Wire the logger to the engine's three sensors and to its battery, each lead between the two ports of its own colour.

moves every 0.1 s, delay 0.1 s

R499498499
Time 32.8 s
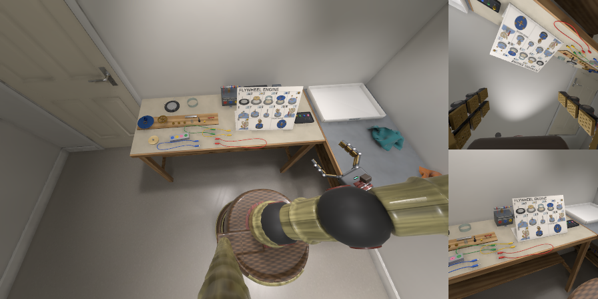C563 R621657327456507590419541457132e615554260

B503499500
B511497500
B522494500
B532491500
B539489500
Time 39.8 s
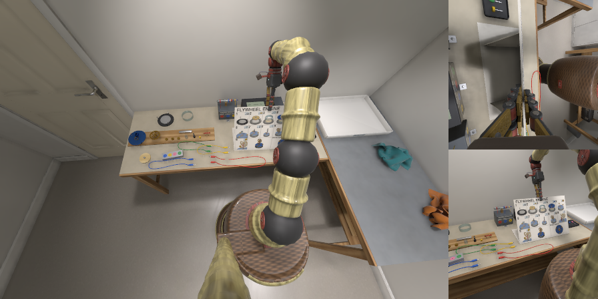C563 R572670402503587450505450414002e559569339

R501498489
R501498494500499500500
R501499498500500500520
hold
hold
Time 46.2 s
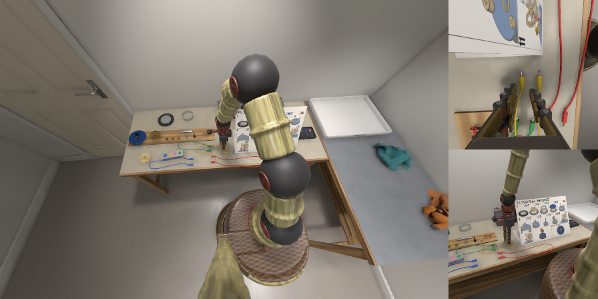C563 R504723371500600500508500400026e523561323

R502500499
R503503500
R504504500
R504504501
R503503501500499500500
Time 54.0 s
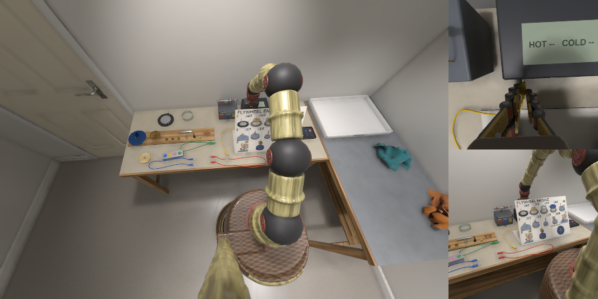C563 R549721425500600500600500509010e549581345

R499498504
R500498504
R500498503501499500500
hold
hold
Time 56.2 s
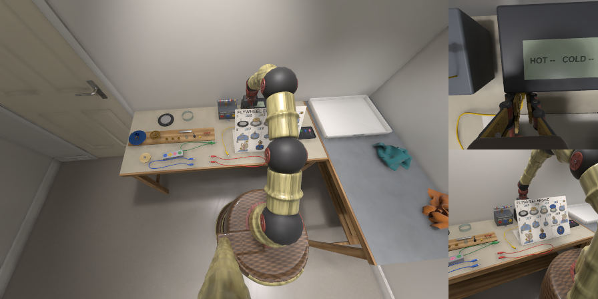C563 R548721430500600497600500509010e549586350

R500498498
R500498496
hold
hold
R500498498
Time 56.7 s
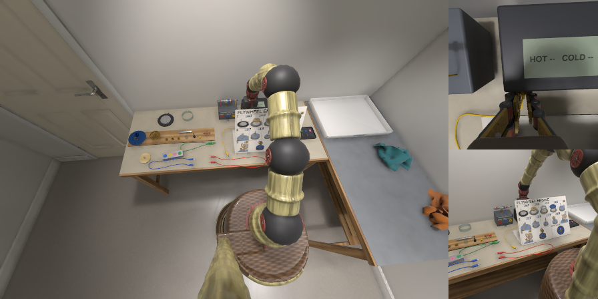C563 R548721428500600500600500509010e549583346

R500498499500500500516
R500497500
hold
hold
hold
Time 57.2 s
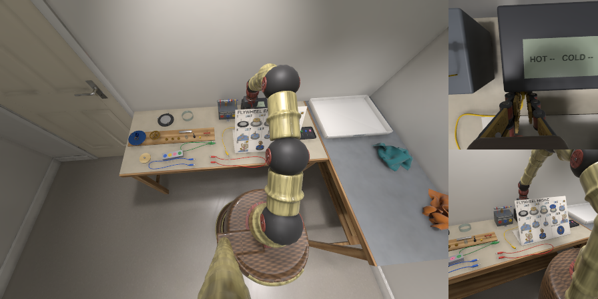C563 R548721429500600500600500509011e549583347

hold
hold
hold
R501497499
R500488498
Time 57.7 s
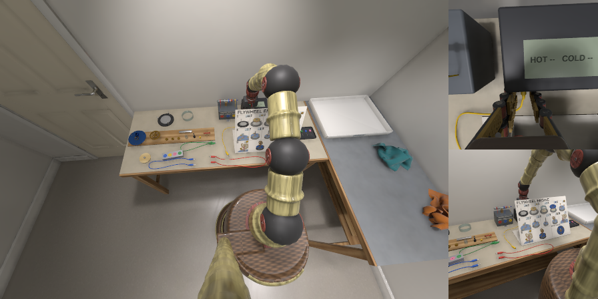C563 R548721429500600500600500509026e549583347

R499476498500502500500
R491460497500509500500
R480451494500519500500
R463454491502529501500
R448466487503536502500
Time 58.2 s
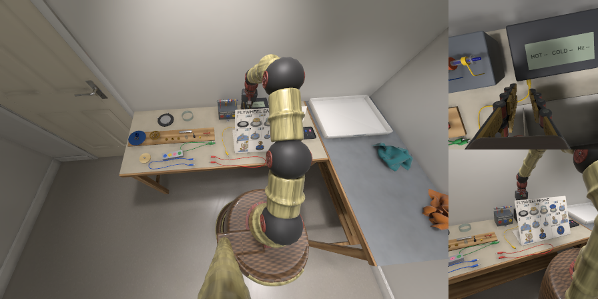C563 R540702427500600502599500484026e544571339

R439481485504542503500
R437491483505545505500
R441496478505547507500
R448497471503547508500
R461498459501547508500
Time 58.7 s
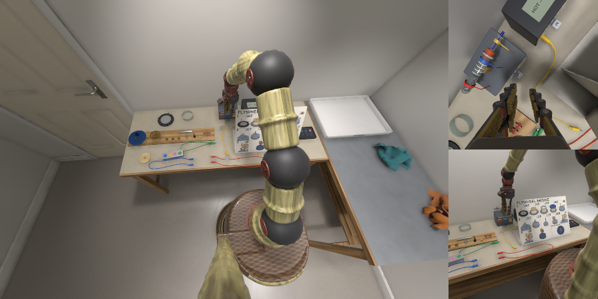C563 R509697417498599511557510418026e531562328

R473498451500546508500
R487498444502546510500
R499498441505546512500
R509500438505546514500
R514504437503545514500
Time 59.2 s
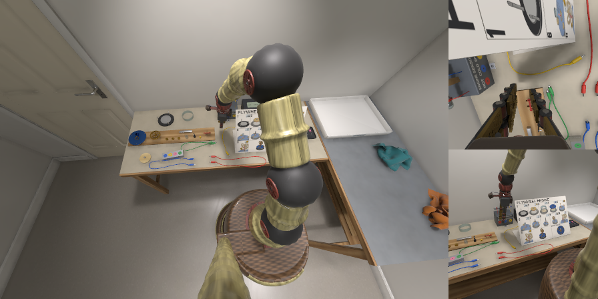C563 R503697389492597522475519405026e531549310

R516514440496542510500
R514524445490538506500
R510534458485532502500
R507541469482525498500
R505540483485517497500
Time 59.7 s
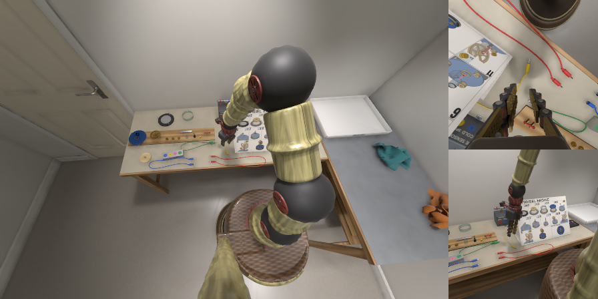C563 R508711365496599510422503438026e529551310

R503535491489510497500
R502524495
R502515497498501499500
R502507498
hold
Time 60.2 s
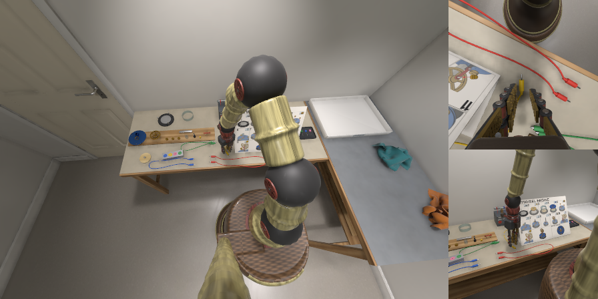C563 R509724362500600499416500445026e525560319

hold
hold
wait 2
R501498500
hold
hold
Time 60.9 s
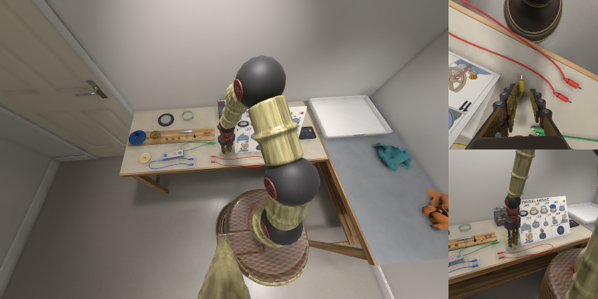C563 R509724362500600500416500445026e525560319

hold
R502500500
R502502500
R502504500
R502504501500501500500
R502504501
R502504500
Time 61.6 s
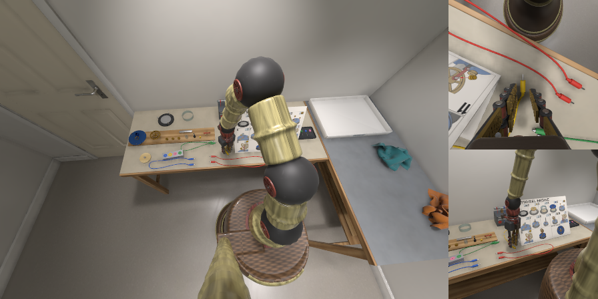C563 R510726363500600499416500446026e525562321

R501504499
R501503499
R501503499
R501504499
R501503499
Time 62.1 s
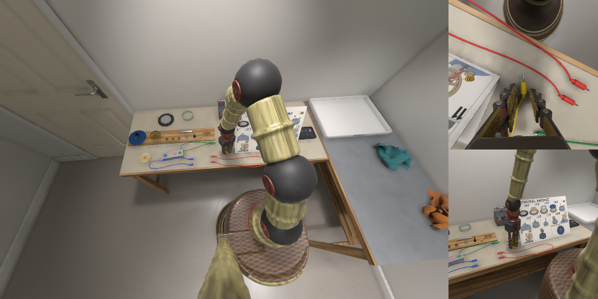C563 R510729363500600500416500446026e524564323

R501498499
hold
hold
hold
hold
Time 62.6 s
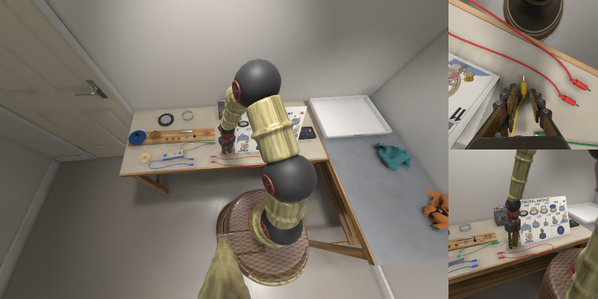C563 R510729363500600500416500446026e524563323

hold
R501499499500500500474
hold
hold
hold
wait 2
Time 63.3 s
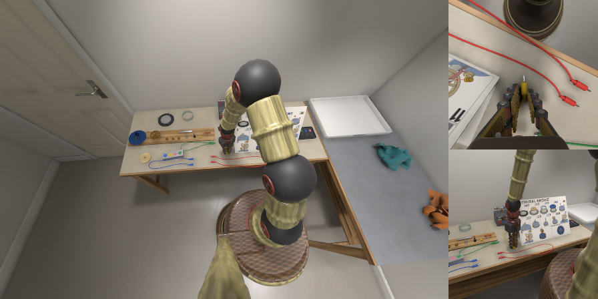C563 R510729363501600499416500446011e524564323

hold
hold
hold
hold
hold
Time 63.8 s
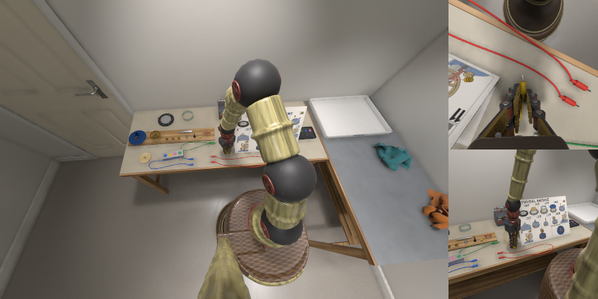C563 R510729363501600499416500446010e524564323

R501493499
R501486499
R501476499
R501468499
R500465499500500501500
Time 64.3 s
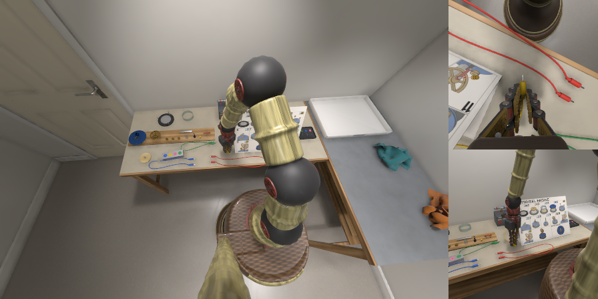C563 R510719362500600500416500446010e526558317

R500467500
R501477500
R501489500
hold
hold
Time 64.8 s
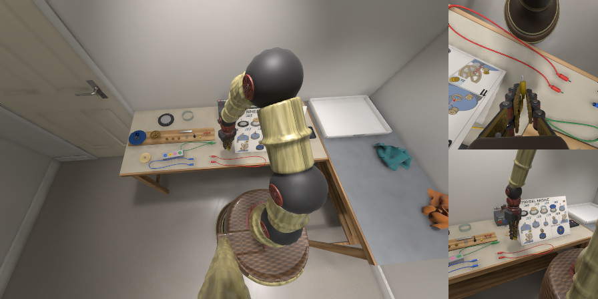C563 R510712363500600500416500446010e528552312

hold
R498498507
R495498517500498500500
R491498531500485500500
R489498540501471500500
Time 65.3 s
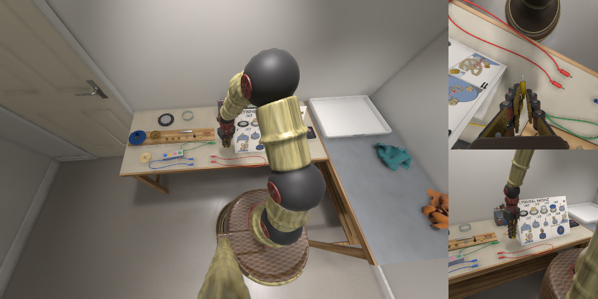C563 R507712370500600499421499439010e527554316

R491499542501461500500
R494499539501456500500
R497499535501455500500
R499499534501455500500
R500501533501454500500
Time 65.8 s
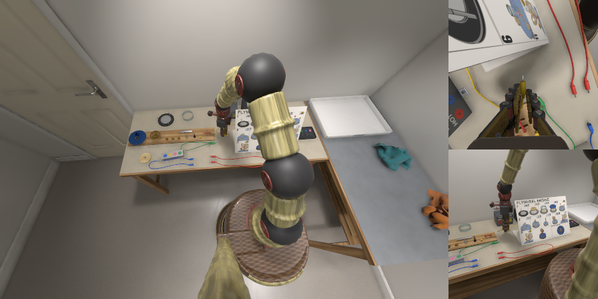C563 R504712390500600499485499401010e526562325

R501501533501454500500
R504502534501454500500
R508503535501454500500
R515505535501456500500
R521506534501458500500
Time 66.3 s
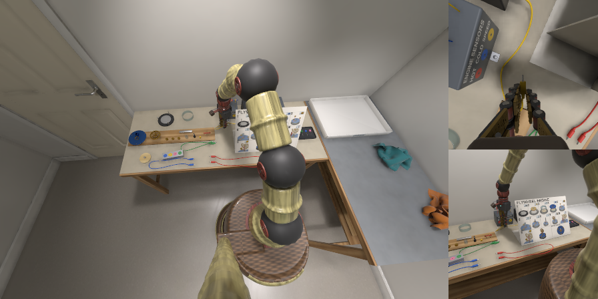C563 R507715409501600499563499422010e528572335

R527509528501461500500
R529509521501462500500
R528507514501463500500
R525505509501465500500
R520504505501470500500
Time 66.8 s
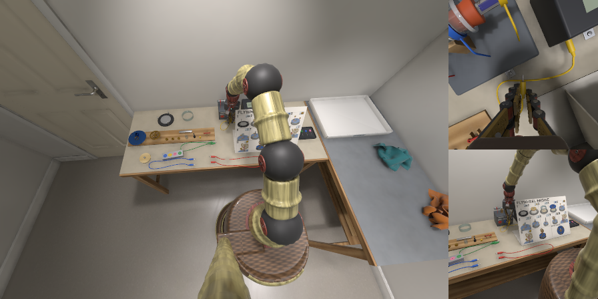C563 R521720419500600499598500479010e534579341

R516503503501475499500
R512502501501482499500
R508501500500488500500
R505500499500494500500
hold
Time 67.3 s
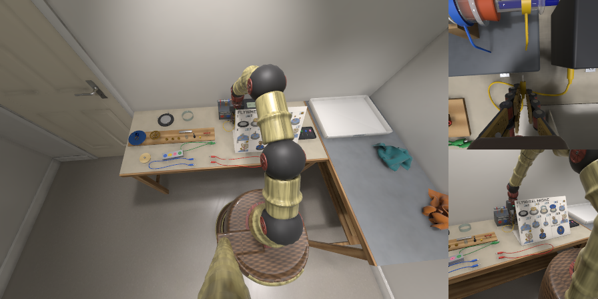C563 R526722420500600500600500509010e537580343

hold
R500498499500500500500
R501498500
R501497503
R500496505
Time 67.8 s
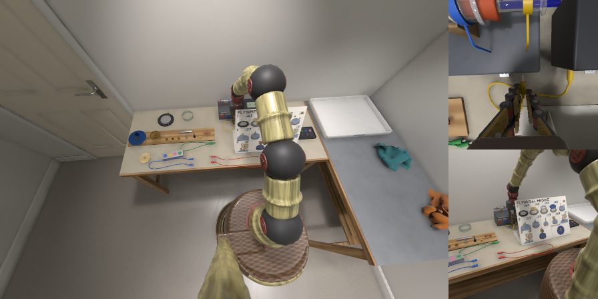C563 R526721421500600500600500509010e537580343

R500496506
R500497505
R500498505
R500498504
hold
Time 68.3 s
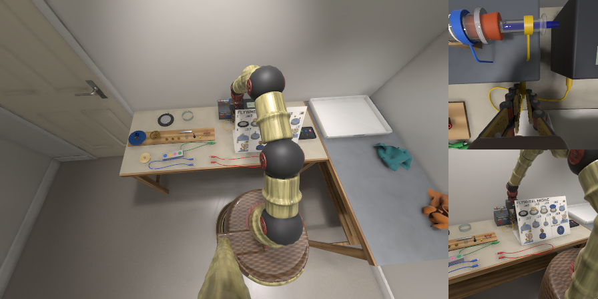C563 R526721424500600500600500509010e537582344

R501498501
hold
hold
R501498502
R500498504
R500497505
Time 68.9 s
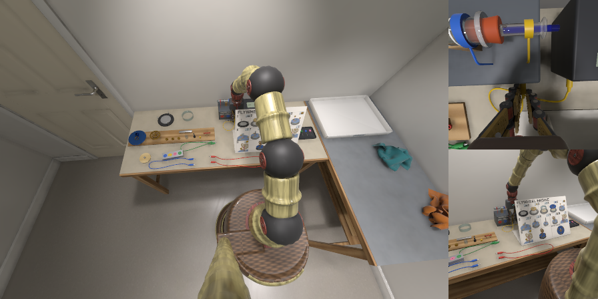C563 R526721425500600500600500509010e537583345

R500496506
R500496506
R500495507
R500494509
R500494511
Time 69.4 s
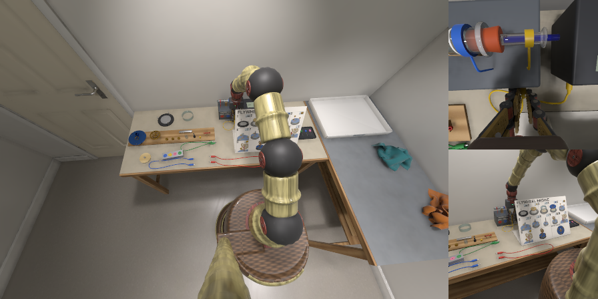C563 R525721426501600498600500509010e536585347

R500493512
R499493512
R499493511
hold
hold
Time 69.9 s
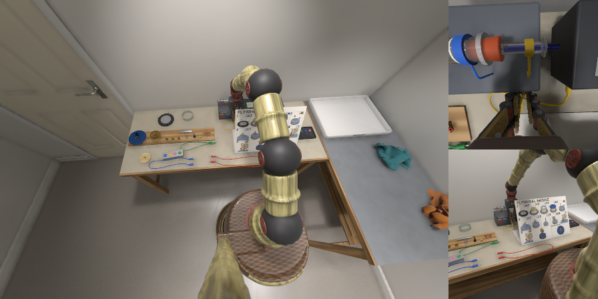C563 R525721428501600497600499509010e536586348

R500495505
R500497501
R501498498
R501498497
hold
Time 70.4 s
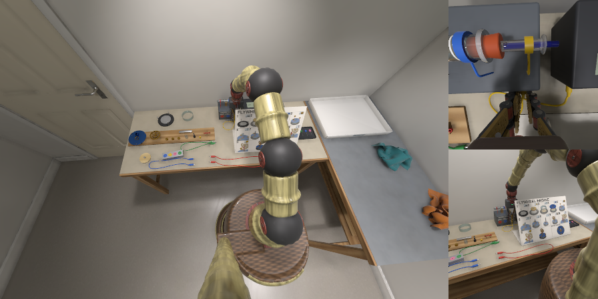C563 R525721427500600500600500509010e537584346

R501498497
hold
hold
R501497498
R500497500500500500516
hold
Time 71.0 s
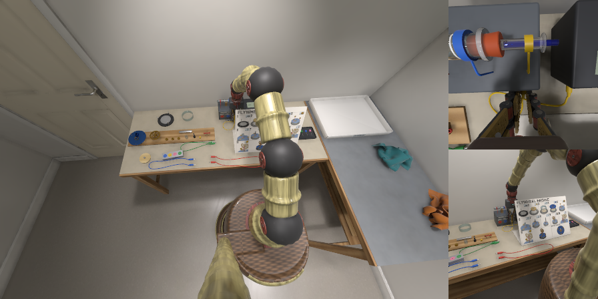C563 R525721426500600500600500509010e537584345

hold
hold
hold
R501498499
hold
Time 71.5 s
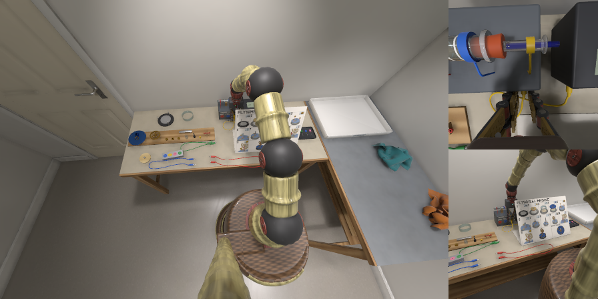C563 R525721427501600500600499509026e537584345

hold
R501497499
R501489499
R499479498
R491470496500504500500
R479468491500509500500
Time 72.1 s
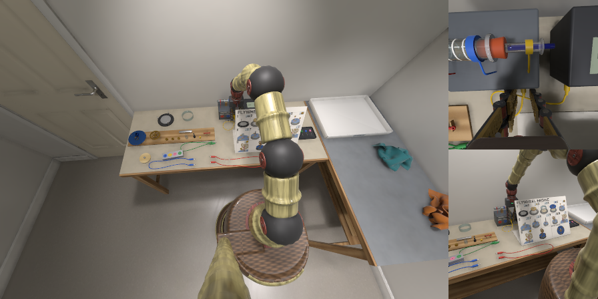C563 R525716426500600500600500508026e536579342

R465476483501516501500
R454487474502522502500
R450495464507528505500
R452496459512531508492
R455496454515534513500
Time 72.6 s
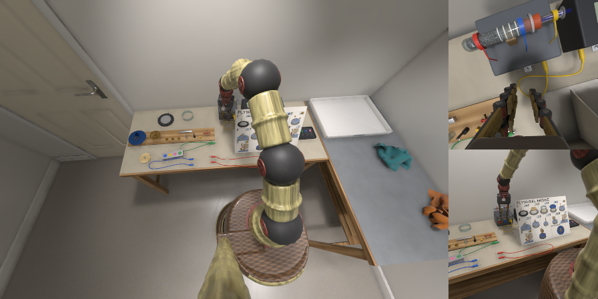C563 R503708414498600508596505471026e527567329

R456496454515535517500
R456499453509534517500
R456501453500533515500
R457505453490531510500
R459509454483528504500
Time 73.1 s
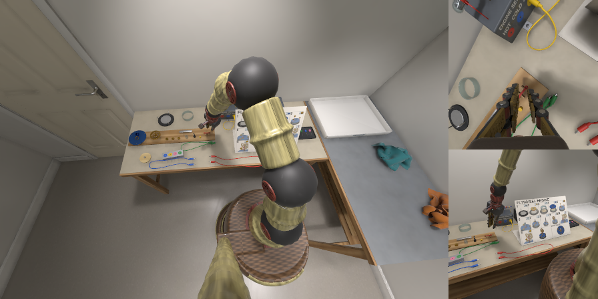C563 R479708392486595529558532425018e517558314

R464515459479522497500
R471520465479517493500
R481524477484510494500
R491525487490505496500
R498520494495501498500
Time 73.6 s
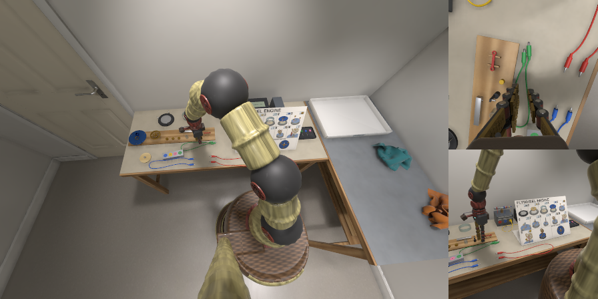C563 R465718375499600502531503405018e504568318

R501514497
R502507499
hold
hold
hold
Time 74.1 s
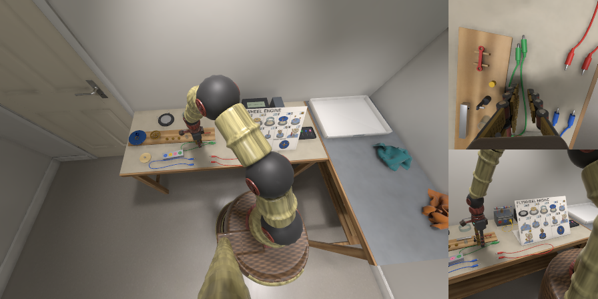C563 R464724374500600500531500405018e502571320

R500499499
R499501498
R498503498
R498503498
R498503498
R498503498
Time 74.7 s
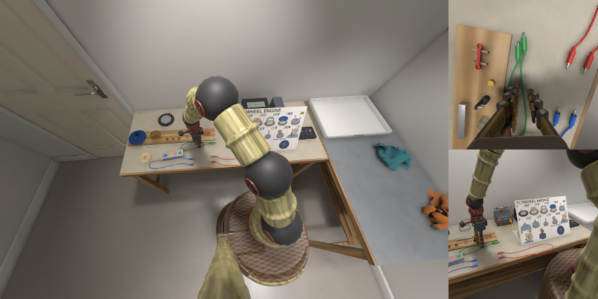C563 R463726373500600500531499405018e501573321

R498503498
R498503498
R499503498
R500503499
R501503499
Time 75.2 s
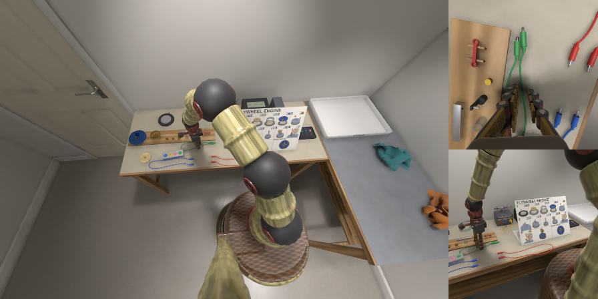C563 R462728373500600500531500405018e500575321

R501503499
R501502499
R501498499500500500491
R501498499500500500491
R501498499500500500491
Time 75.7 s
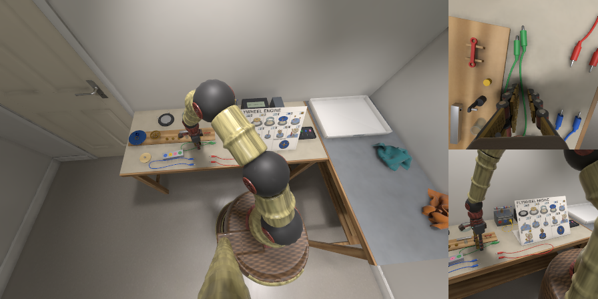C563 R462729373500600499531499405018e499575322

hold
R501498499500500500493
hold
R501498499500500501495
R500495498
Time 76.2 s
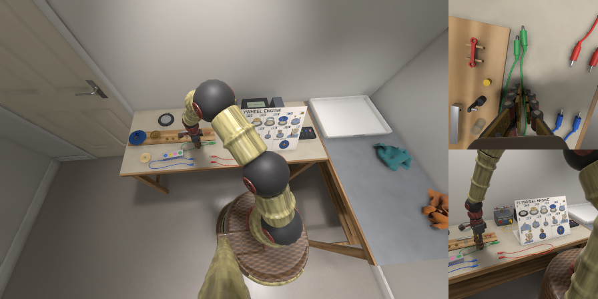C563 R462729373500600499531499405004e499575322

R499491496
hold
R500495498
hold
hold
